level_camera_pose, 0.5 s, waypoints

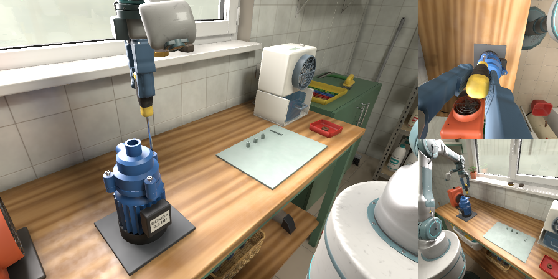R -124 173 493, 1 100 1, 51 1 -86, 28. Base. Camera 539, 2 50 86, 100 -3 0
R469543373501600501551501414028 B500500500

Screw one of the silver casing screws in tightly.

R467544373500600501516501401000
